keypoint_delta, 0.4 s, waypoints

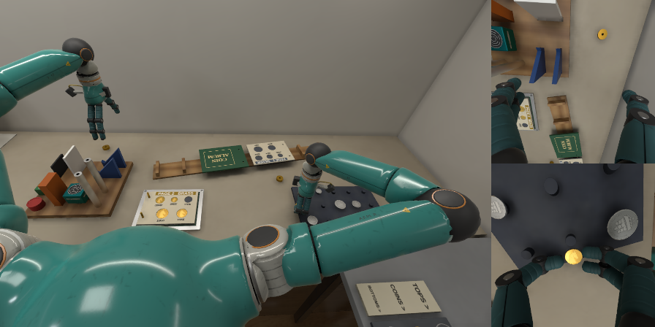R 229 636 472, -1 100 -1, -20 -1 -98, 24, tips 0 -21 130, 12 19 131, -12 20 131. L -459 463 671, 0 100 0, -6 0 100, 126, tips 0 83 140, 12 -82 142, -12 -82 142. Base. Camera 651, 4 68 73, 100 -6 0

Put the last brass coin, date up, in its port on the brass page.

R500503500501501504499501495t500500500i500500500m500500500 L500500500500500495499500504t500500500i500500500m500500500 B500500500
